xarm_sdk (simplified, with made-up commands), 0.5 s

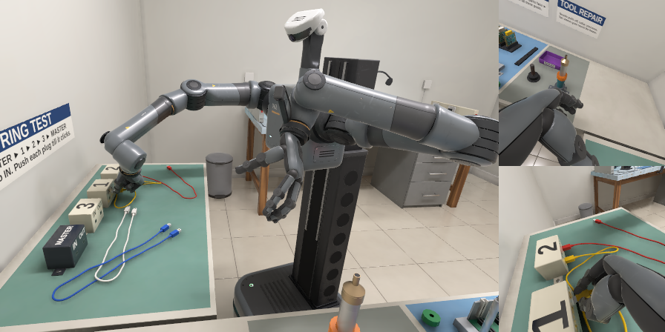R 662 -173 37, 61 -30 -74, -68 -67 -30, 0, tips 9 42 119, 24 57 126, 6 45 64, -14 43 57. L 390 374 253, 78 -12 -62, 18 -90 41, 96, tips 17 13 122, 29 -106 123, 6 -107 125, -18 -107 121. Base. Camera 614 849 506, -37 -85 -36, -92 38 5
right.set_servo_cartesian([662.3, -173.4, 37.1, -158.1, -37.6, -59.5])
right.set_gripper_position(0)
right.move_thumb(8.6, 42.4, 119.4)
right.move_index(24.4, 57.4, 125.6)
right.move_middle(5.6, 44.6, 64.1)
right.move_ring(-13.6, 43.0, 57.0)
left.set_servo_cartesian([389.5, 374.1, 252.6, 146.7, -42.5, 35.2])
left.set_gripper_position(850)
left.move_thumb(16.9, 12.6, 122.0)
left.move_index(29.1, -106.0, 123.5)
left.move_middle(5.6, -106.9, 124.6)
left.move_ring(-18.0, -107.0, 121.0)
base.move(0.0, 0.0, 0.0)

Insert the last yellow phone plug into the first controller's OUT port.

right.set_servo_cartesian([672.1, -173.0, 34.7, -159.8, -38.5, -55.9])
right.set_gripper_position(5)
right.move_thumb(20.2, 67.9, 106.5)
right.move_index(21.3, 18.9, 101.9)
right.move_middle(5.6, 44.6, 63.5)
right.move_ring(-13.6, 43.0, 56.0)
left.set_servo_cartesian([392.1, 374.4, 251.3, 146.8, -42.3, 35.1])
base.move(0.1, 0.0, 0.0)
